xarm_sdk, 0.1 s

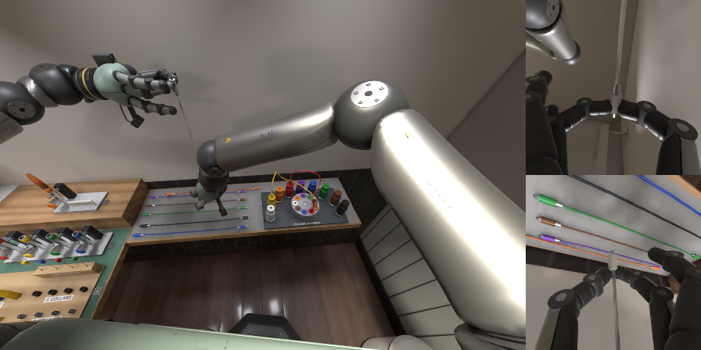R 518 228 989, 38 31 -87, -63 78 0, 4, tips 0 -12 145, 23 49 146, 0 10 147, -23 41 147. L 521 228 1373, 15 -99 0, 99 15 0, 4, tips 0 13 128, 23 -78 145, 0 -8 130, -23 -78 145. Base. Camera 135 10 1513, 69 6 -72, 8 -100 0
right.set_servo_cartesian([518.0, 228.0, 989.1, 179.7, 29.3, -141.1])
right.set_gripper_position(28)
right.move_thumb(0.0, -11.6, 145.4)
right.move_index(23.0, 48.7, 146.4)
right.move_middle(0.0, 10.2, 147.0)
right.move_ring(-23.0, 40.8, 147.1)
left.set_servo_cartesian([521.4, 227.7, 1372.7, 157.3, 89.9, 76.0])
left.set_gripper_position(27)
left.move_thumb(0.0, 13.4, 128.3)
left.move_index(23.0, -78.0, 145.1)
left.move_middle(0.0, -8.4, 129.7)
left.move_ring(-23.0, -77.7, 144.9)
base.move(0.0, 0.0, 0.0)

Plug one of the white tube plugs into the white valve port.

right.set_servo_cartesian([517.9, 227.9, 988.7, 179.7, 29.3, -141.1])
right.set_gripper_position(155)
right.move_thumb(0.0, -24.0, 142.3)
right.move_index(23.0, 48.8, 146.3)
right.move_middle(0.0, 18.0, 145.8)
right.move_ring(-23.0, 40.9, 147.0)
left.set_servo_cartesian([521.4, 227.6, 1373.0, 160.6, 89.9, 79.3])
left.set_gripper_position(0)
left.move_thumb(0.0, -1.8, 119.8)
left.move_index(23.0, -77.9, 145.2)
left.move_middle(0.0, 17.6, 106.7)
left.move_ring(-23.0, -77.4, 145.1)
base.move(-0.1, 0.0, 0.0)
